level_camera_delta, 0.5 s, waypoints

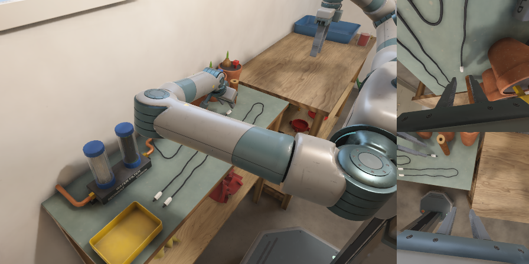R 472 402 971, 0 100 0, 61 0 79, 40. L 131 619 920, 32 76 56, -84 -4 54, 38. Base. Camera 691, 0 65 76, 100 0 0

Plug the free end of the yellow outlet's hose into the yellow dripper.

R500501500 L502500506502493492500 B500500500
